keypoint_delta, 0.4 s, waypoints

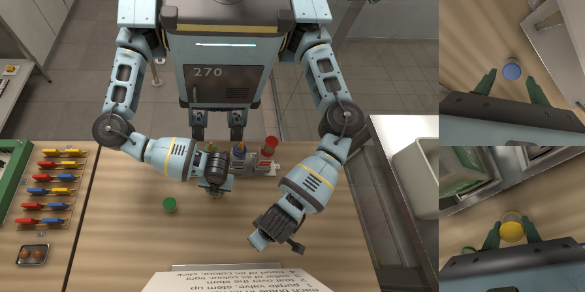R 20 833 271, 0 100 -1, 99 0 -16, 43. L 167 778 106, 1 100 0, -76 1 -66, 64. Base. Camera 863, 4 88 48, 100 -4 0

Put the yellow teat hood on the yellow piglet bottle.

R475365522509500495491500506 L500500500 B500500500
